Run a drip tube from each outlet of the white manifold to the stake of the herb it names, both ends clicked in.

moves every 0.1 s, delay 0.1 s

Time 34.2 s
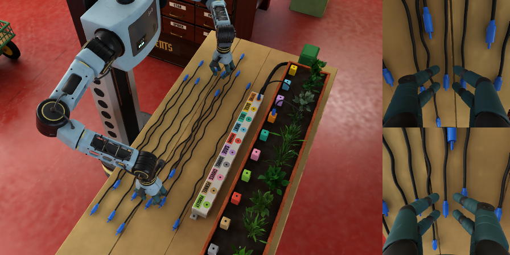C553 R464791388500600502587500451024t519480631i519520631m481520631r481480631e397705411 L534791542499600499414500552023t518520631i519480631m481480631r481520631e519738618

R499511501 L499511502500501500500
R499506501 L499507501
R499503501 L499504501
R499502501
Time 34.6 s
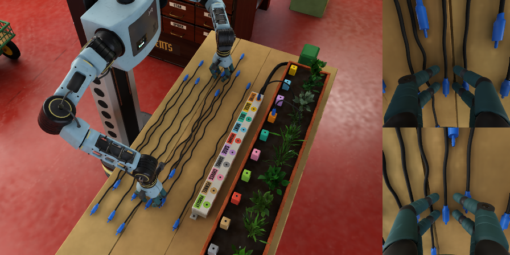C553 R464794388501600501587500451024t519480631i519520631m481520630r481480631e402700410 L533794542499600499415500553023t518520631i519480631m481480631r481519631e518739618

Rm500500501r500500501
Ri500499500r500501500
Rt500505499i500492498m500493498r500507498
Rt500509497i500486495m500487495r500514495
Rt500509497i500486495m500486495r500514495 Lt500494500i500505500m500505500r500496500
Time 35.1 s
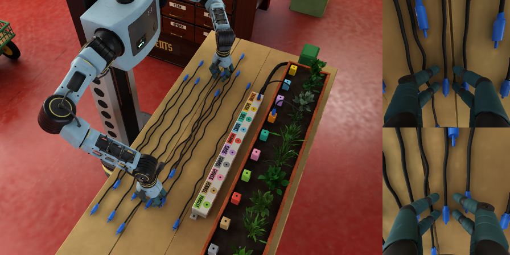C553 R464794388501600501587500451021t519481631i519518631m481519631r481481630e402700410 L533794542499600499415500553023t518520631i519480631m481480631r481519631e518739618

Rt500510496i500485494m500484494r500515494
Rt500507498r500514495 Li500505500r500495500
Rt500506498m500486495 Lt500494500i500505500m500505500r500495500
Ri500491496 Lt500494500i500505500m500505500r500495500
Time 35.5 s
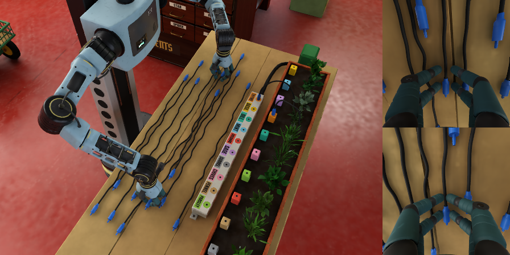C553 R464795388500600501587500451002t519489628i519507627m481512628r481488628e402700410 L533794542499600499415500553015t518515631i519484631m481482631r481517631e518739618

Rt500507498i500490496r500515494 Lt500494500i500505500m500505500r500495500
Rm500485494 Lt500494500i500505500m500505500r500495500
Lt500494500i500505500m500505500r500495500
Rt500507497i500489495 Lt500493500i500506500m500501500r500500499
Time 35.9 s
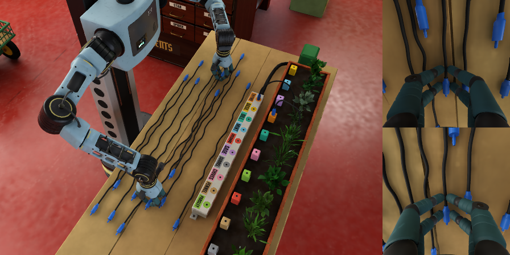C553 R464795388500600501587500451002t519490629i519508628m481512629r481488629e402700410 L533794542499600499415500553003t518509632i519489631m481486631r481514631e518739618

Rm500484494r500516494 Lt500492499i500507499r500500499
Lt500494497i500507497m500506498r500494498
Rt500508497 Lt500489494i500515493m500514494r500486495
Lt500485492i500522489m500521491r500479492
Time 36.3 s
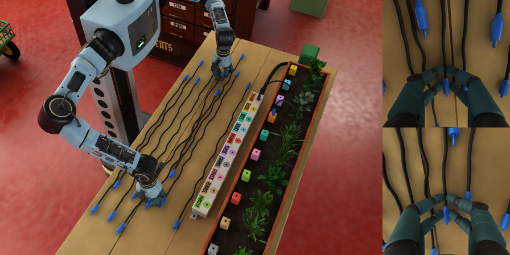C553 R464795388501600501587500451002t519490629i519508628m481512629r481488629e402700410 L533794542499600498415500553002t518507633i519489633m481486632r481513631e518739618

Ri500488495r500516493 Lt500483491i500524487m500523489r500478490
R500499501 L500502500i500523488m500522490
R500496501 L500499500
R500489502m500483493 L499491499
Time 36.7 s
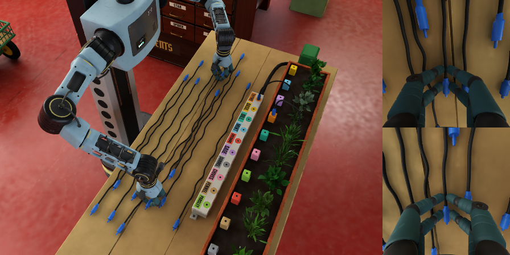C553 R464795388500600501587500451002t519490629i519507628m481512630r481488630e402700410 L533794542499600498415500553002t518508632i519490632m481488631r481511631e518739618

R501478504r500517493 L498480497
R501471506t500509497 L496472497e508492496
R501472507i500488494e481532508 L496473497
R500479506t500509496e490519505 L497480498
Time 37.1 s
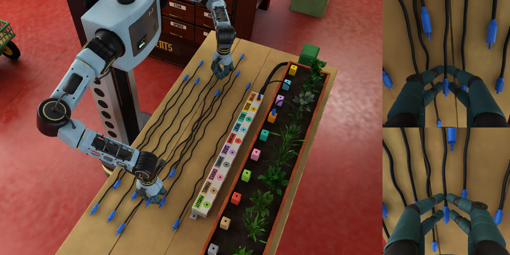C553 R465790389501600501587500451002t519489629i519507628m481512630r481488630e396706411 L533790541499600499415500553002t518508632i519490632m481487631r481511631e520738617

Rt500509496i500487494m500483492r500518492e497505502 L499489498
hold
hold
R499499501
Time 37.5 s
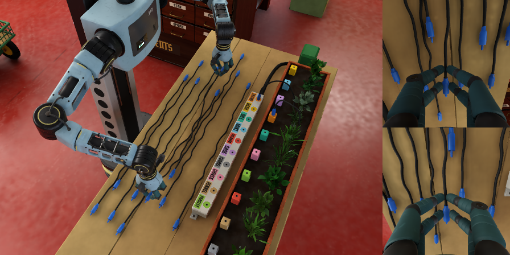C553 R465784390501600501587500451001t519490630i519508629m481512630r481488630e394712413 L533784540499600499415500553002t518508632i519490632m481487631r481511631e521736616

hold
R500498501 L500499501
R502497502501501499500 L502497502499499500500
R505493504503502497500 L506494503498498501500
R511487507506505494500 L512488505496495502500
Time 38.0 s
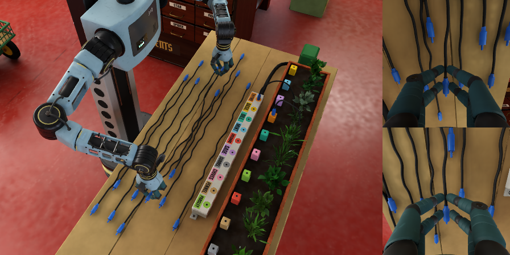C553 R465784390501600502587500451001t519490630i519508629m481512630r481488630e394711413 L533784540499600498415500552002t518508632i519490632m481487631r481511631e521736617

R517480511509508492500 L519481508494493503500
R524474514512510489500 L525475510492491503500
R528470516513512487500 L530471511491490504500
R530468517515513486500 L532469512491490504500
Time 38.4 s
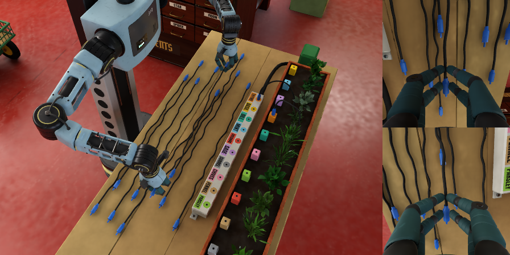C553 R471778393509599511583498444001t519490630i519508629m481512630r481488630e394711412 L538778542496600492411500546002t518508632i519490632m481487631r481511631e521732620

R530469518515513486500 L532468512490489504500
R530470518515513486500 L531470512490489504500
R530472519515513485500 L530472512490489504500
R530474522516513485500 L529474511490489504500
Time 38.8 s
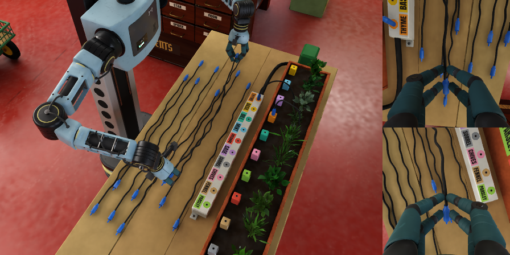C553 R482767400528593525573496432001t519490630i519508629m481512630r481488630e395710412 L549767546493598480406501534002t518508632i519490632m481487631r481511631e520727625

R530477524516513485500e497508502 L528476511490489504500
R530478525515513485500e498509502 L527478511490489504500
R530480526515513485500e497512503 L526480511490489504500
R530480527515513485500e499515503 L525480511490489504500
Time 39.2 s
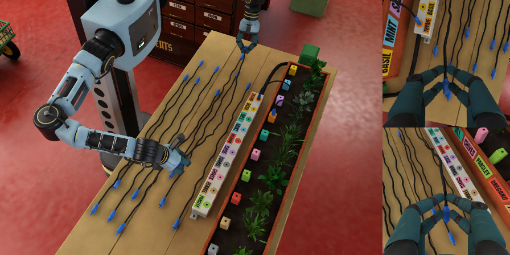C553 R492760406545583534562498422001t519490630i519508629m481512630r481488630e394713413 L558760549492595469403499523002t518508632i519490632m481487631r481511631e519724627

R530481527515513485500 L525481510490489504500
R530482528516513485500 L525481510490489504500
R530483530515513485500 L524482509490489504500
R530484531515512485500 L523483509490489504500
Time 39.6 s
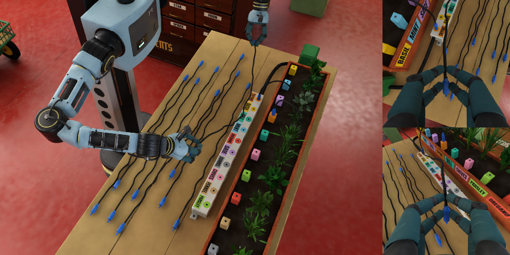C553 R504752417565565539548505412001t519490630i519508629m481512630r481488630e394718414 L568752552492589455401496509002t518508632i519490632m481487631r481511631e519722628

R530487531514512486500 L521484508489490503500
R528494530512510486500 L518487506487490502500
R526501530509508486500 L514491503485491499500
R523510529506505487500 L510495500482492497500
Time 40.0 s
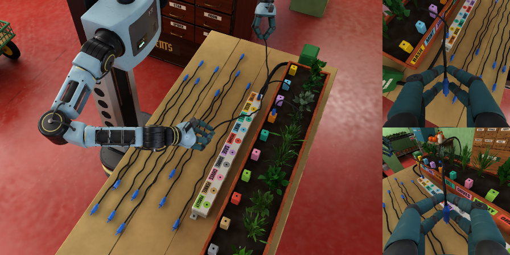C553 R515747427580547538537513408001t519490630i519507629m481512630r481488630e395722414 L576746555494582443400492498002t518508632i519490632m481487631r481511631e519722628

R521516529503503488500 L506498498479492495500
R520521528501502488500 L504499497478492494500
R520523529501501488500 L503500497478493493500
R520523529501501488500 L503500496478493493500
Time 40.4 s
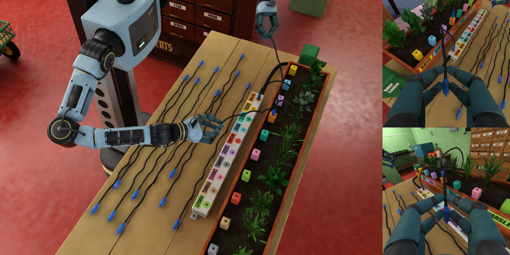C553 R523751437587533536534513407001t519490630i519507629m481512630r481488630e398733417 L579745554504567426401495490002t518508632i519490632m481487631r481511631e513721634

R520523528500501488500 L503501496477493493500e482499513
R519523528500501489500 L503501496477493493500
R519523527501501489500 L503501496478493493500
R519522526501501489500 L504502493479493493500
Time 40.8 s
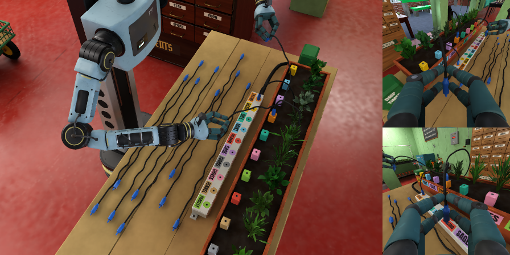C553 R531759446591520536535509407001t519490630i519507629m481512630r481488630e404747425 L581745552516544412402500482002t518508632i519490632m481487631r481511631e506720639

R519520524501502490500 L505502488480493494500
R518516520500502492500 L508503478482494495500
R517512515500501493500 L511504468486495496500
R515509509500501495500 L514504457489496497500
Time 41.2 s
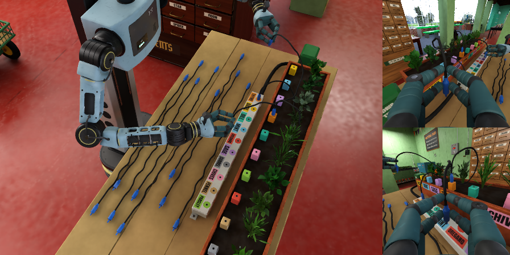C553 R537766455593508535534506406001t519490630i519507629m481512630r481488630e409760437 L584745548526521406403502474002t518508632i519490632m481487631r481511631e502733636

R515507506500501496500 L515505450491497497500
R514506505500501496500 L515504446493498497500
R514506505501500496500 L515504445493498497500
R514505505501500496500 L516505445494498498500
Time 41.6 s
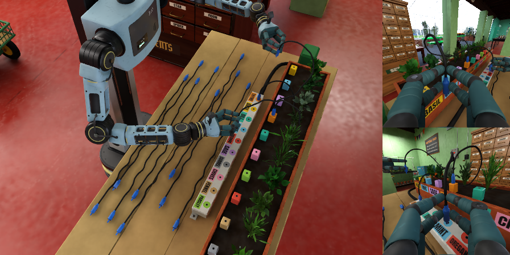C553 R543769458594503534533504406001t519490630i519507629m481512630r481488630e415766445 L590747533530508405405502470002t518508632i519490632m481487631r481511631e507744625

R514506506500500497500 L515506447494498498500
R512507505500501497500 L514507453495498498500
R509508504i500487494 L510508462496498498500e510510462
R506507502 L506507475497499499500e507506474
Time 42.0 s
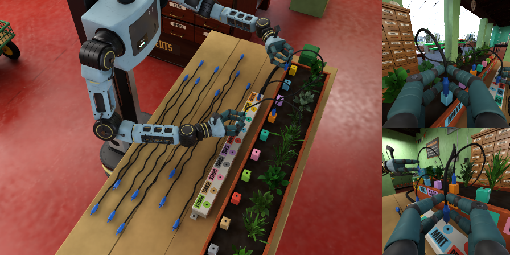C553 R548771460594499534534504406001t519490630i519507629m481512630r481488630e420769452 L595748517532501405405502468002t518508632i519490632m481488631r481511631e514751608

R503506502 L502506486
hold
L500501498500499500500
hold
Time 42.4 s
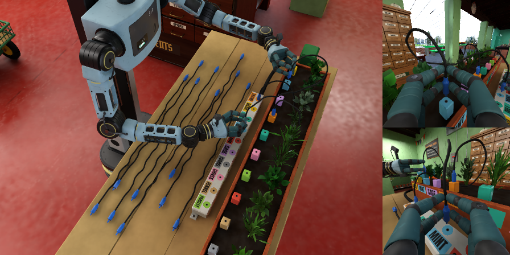C553 R550774460594498533533504406001t519490630i519507629m481512630r481488630e423770454 L598751508533497406406502467002t518508632i519490632m481488631r481511631e515753602

hold
hold
Rm500482492
hold
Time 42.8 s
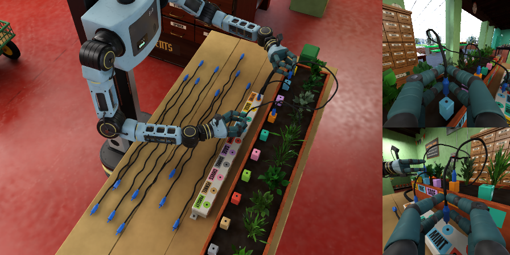C553 R550774460594498533533504406001t519490630i519507629m481512630r481488630e423770454 L598751508534497406406502466002t518508632i519490632m481488631r481511631e515753602

hold
R499499500500500499500
hold
Rt500510495i500486493r500519491 Li500524487m500523489
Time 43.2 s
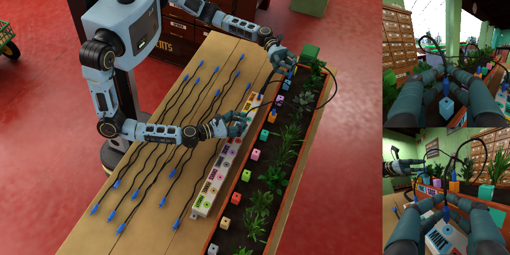C553 R550774460594498533533503406001t519490630i519507629m481512630r481488630e423770454 L598751508534497406406502466002t518508632i519490632m481488631r481511631e515753602

R498503499t500516492i500478487m500473485r500527485 L498502500500500499500t501477487i500533480m500531482r500470482
R498507498t500517491i500476485m500472483r500529483 L497506500t501476486i500534479m500532481r500469481
R498510498m500471483 L497509500i500534478m500532480
R498511499 L498509500501500499500
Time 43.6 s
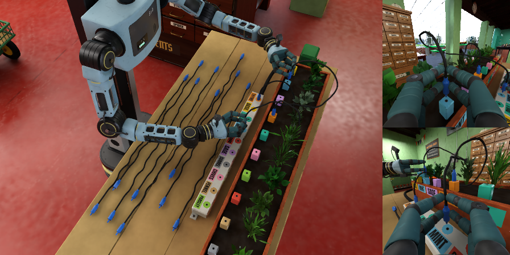C553 R550774460594497533533503406001t519490630i519507629m481512630r481488630e423770455 L598752508534497406406502466001t518508632i519490632m481488631r481511631e515754601

R499510500 L498509500
R499509500 L499508500r500468481
R500508501 L499508499
R500507501 L499508499
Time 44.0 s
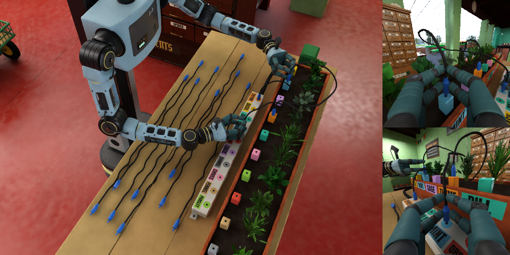C553 R550778460594497533533503406001t519490629i519507628m481512630r481489630e424771458 L598755508534498406406503466001t518507632i519490632m481488631r481511631e514755600

R500507500 L499508499
L500507499r500469481
hold
hold
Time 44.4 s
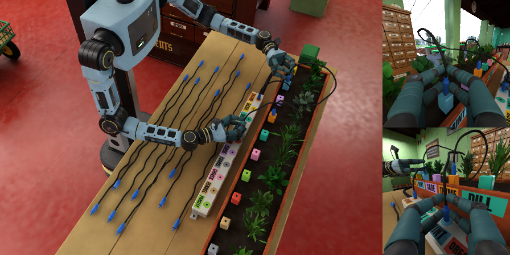C553 R550779460594497533533503406001t519490629i519507628m481512630r481489630e424771459 L597757508534497406406504466001t518507632i519490632m481488631r481511631e514755599

hold
R501506500t500520489i500473482m500468480r500532480 L500507499t500473483i500538474m500536476r500465477
R502509500t500522487i500470479m500465477r500535476 L501510499t500471482i500540471m500538474r500463474
R502512501m500465476 L501513498t501471481i500540470m500539473r500462473
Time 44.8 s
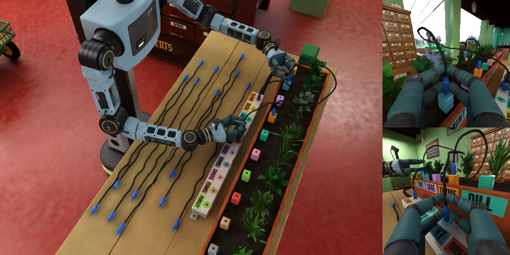C553 R550780460594497533533503406001t519490629i519507628m481512630r481489630e425771459 L598757508534497406406504466001t518507632i519490632m481488631r481511631e514755599

R502514501i500469478 L502515498
R503515500 L502516497
R503515500 L503517497m500539472
R503515500 L503517497
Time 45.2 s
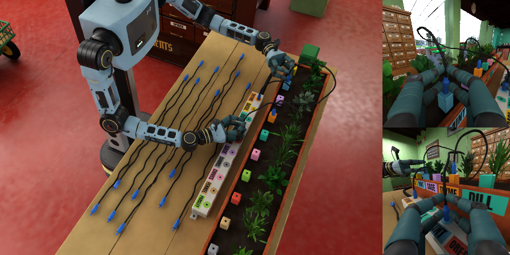C553 R550780460594495533533502406001t519490629i519507628m481512630r481489630e426771460 L597757508534496406406504466001t518507632i519490632m481488631r481510631e514756597

Rr500535476
hold
hold
hold
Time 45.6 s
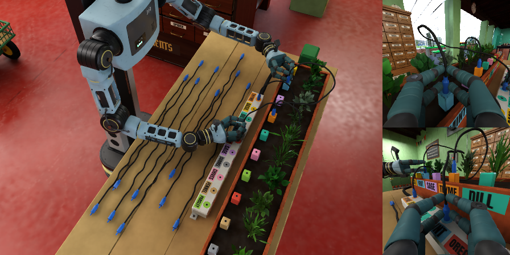C553 R550781460594495533533502406001t519490629i519507628m481512630r481489630e426771461 L597758508534496406406504466001t518507632i519490632m481488631r481510631e514756596

R503511500 L502512498
R502506499t500521488i500471480m500466478r500533478 L502506499t500472482i500539472m500538474r500464475
R500501499t500520489i500473482m500468480r500532480 L501501499t500473483i500538474m500536476r500466477
R500498499i500474483m500469481r500531481 L501498500t500474484i500537475m500535477r500467478
R499497499t500519490r500530481 L501497500i500536476m500534478r500467479
R499497499i500475484m500470482r500530482 L500497500t501475485m500534479
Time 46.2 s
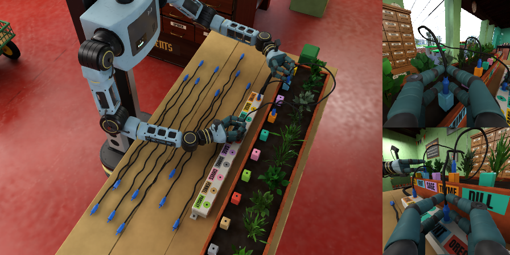C553 R550781460594497533533503406001t519490629i519507628m481512630r481489630e425771460 L598758508534497406406503466001t518507632i519490632m481488631r481510631e513756598

Rt500518490 Li500535477m500533479r500468479
Ri500476485m500471483r500529483 L499497500m500533480r500468480
R499497500t500518491
Li500534478
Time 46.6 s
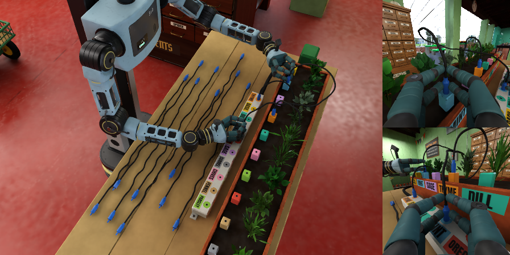C553 R550781460594498533533503406001t519490629i519507628m481511630r481489630e424771459 L598758508533498406406503466001t518507632i519490632m481488631r481511631e514756599

hold
Lt500475486m500532480
Rt500515493i500479488m500475486r500525486 L499497500499500499500t500479488i500530482m500528484r500472484
Rt500506497i500492496m500487494r500513494 Lt500493495i500514492m500514493r500487493
Rt500496501i500506502m500502500r500498500 Lt500508499i500496498m500498499r500503499
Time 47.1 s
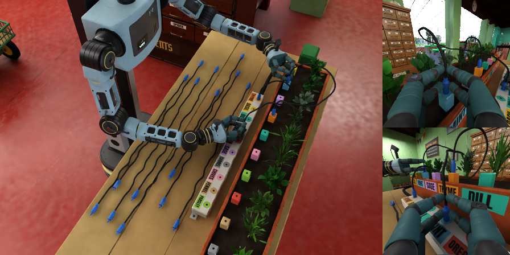C553 R550781460594498533533503406001t519490630i519507629m481512630r481489630e424771459 L598758508533498406406503467001t518507632i519490632m481488631r481511631e513756599

Rt500493502i500511503m500506501r500494501 Lt500512499i500491499m500492500r500508500
Rt500492502i500512503m500506501r500494501 Lt501513500i500489500m500491500r500508500
Rt500495501i500508502m500505501r500495501 Lt501507500r500507500
Ri500503500m500502500r500498500 Lt500502500i500497500m500498500r500503500
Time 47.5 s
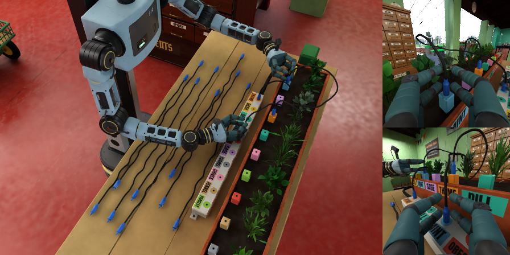C553 R550780460594497533533503406015t518484631i519515631m481516631r481484631e424771459 L598757508533497406406503466018t518518631i519483631m481482631r481517631e513755599

R499501500 Lt500499500
Lr500499500
hold
hold
